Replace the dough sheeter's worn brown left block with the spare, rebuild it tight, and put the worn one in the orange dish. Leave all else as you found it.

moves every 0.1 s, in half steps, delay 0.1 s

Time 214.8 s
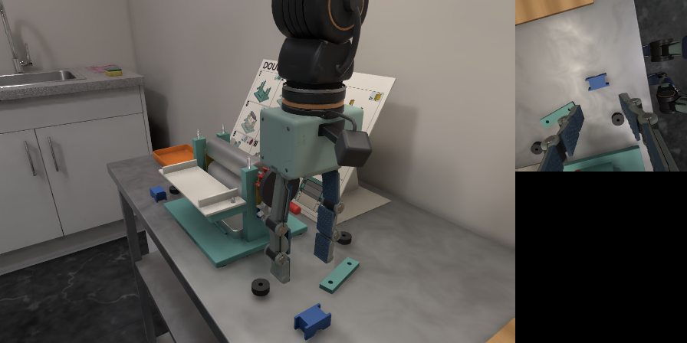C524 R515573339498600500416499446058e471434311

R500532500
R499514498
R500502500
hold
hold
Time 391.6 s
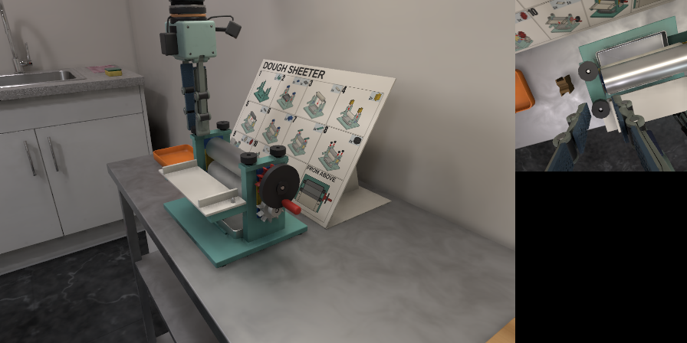C524 R472550420500600499564499423037e481449339

hold
hold
R500500500500502500464
R500500500500506500500
R500500500500526500500
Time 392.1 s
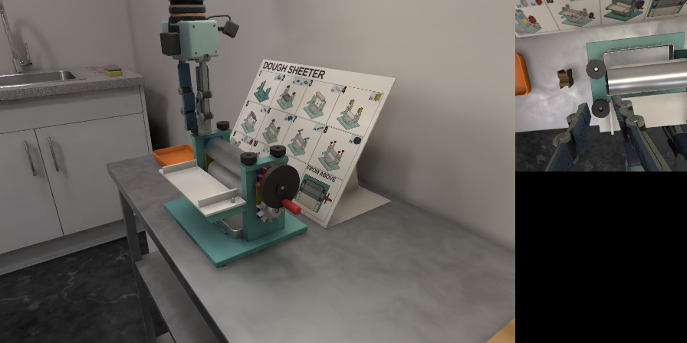C524 R472550420500600499567499425034e481449339

R500500500500552500500
R500502500500578500500e480482505
R500502500500598500500
R500502500500608500500
R500502500500610500500
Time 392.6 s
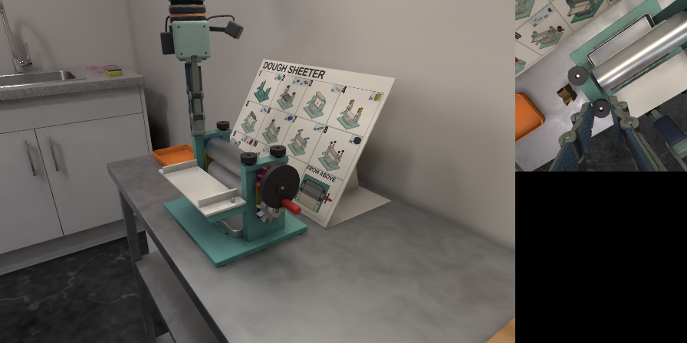C524 R472550420500600500505500400026e474443341

R500502500500610500500e466476510
R500502500499610498500
R500502500499610498500
R500502500500608500500
R500502500500610500500
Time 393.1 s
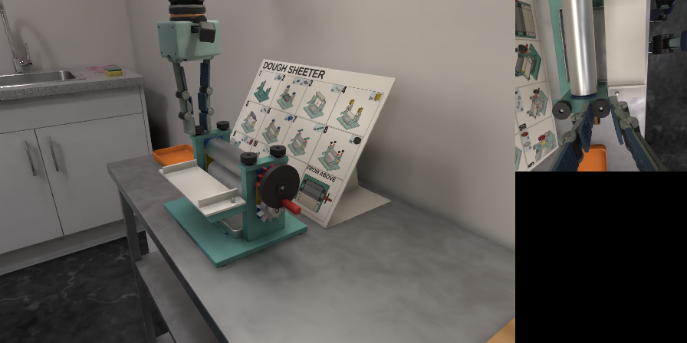C524 R472550420500600500422500437026e466438343

R500502500499610498500e470486512
R500502500499612498500
R500502500500610500500
R500502500499610498500
R501502502499610498500
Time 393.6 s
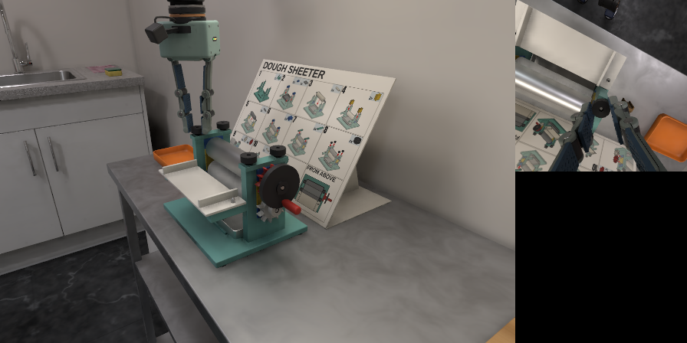C524 R472550420500600500407500536026e458434347

R501502502499608498500
R500502500499610498500
R500502500499610498500
R500502500499610498500e481496511
R500502500499610498500
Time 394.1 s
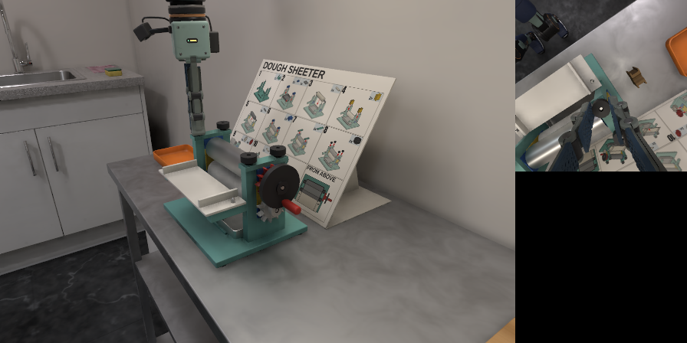C524 R472550420500600500495500600026e448431351

R502502499500610500500
R500502500500610500500
R500502500500606500500
R500502500500596500500
R500504500499584498500
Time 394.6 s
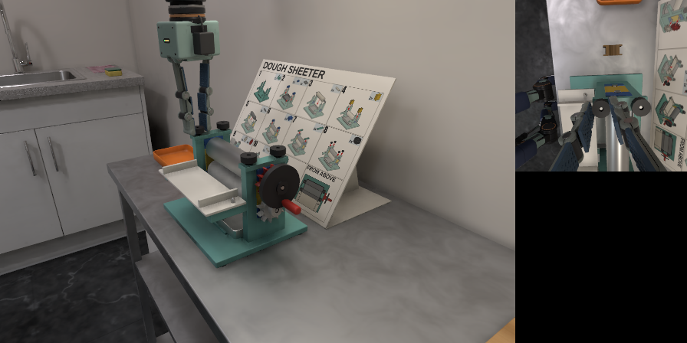C524 R472550420500600500582500558026e442430354

R500502500499564498500
R500502500500546500500
R500502500500532500500
R500502500500522500500
R500502500500514500500
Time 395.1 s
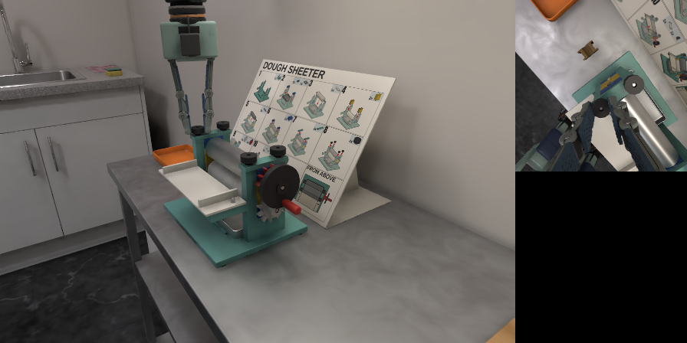C524 R472550420500600499599500516025e440430355

hold
hold
R500502500500504500514
hold
hold
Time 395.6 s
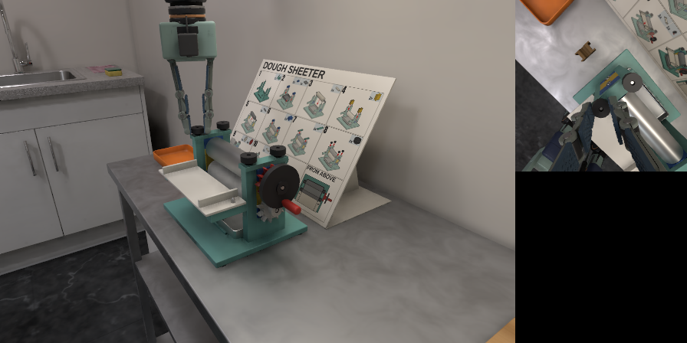C524 R472550420500600499599500510034e439430356

hold
R501490502
R501474502
R498464505500492500500
R495468516500476500500
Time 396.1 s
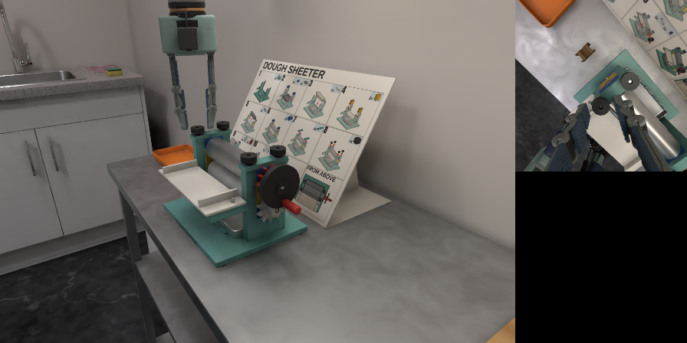C524 R472547420500600500599500510039e439430355

R492482530500452500500
R487502546500428500500
R486526552500412500500
R486544549500404500500e534536536
R489552541500402500500e537538532
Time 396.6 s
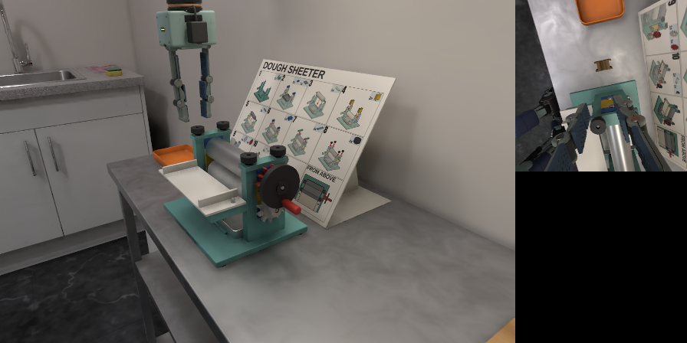C524 R469547431501600499575500566039e441433358

R489556534500402500500e536540530
R489560529500404500500
R492564527500400500500
R494562522501404502500
R495560516501410502500
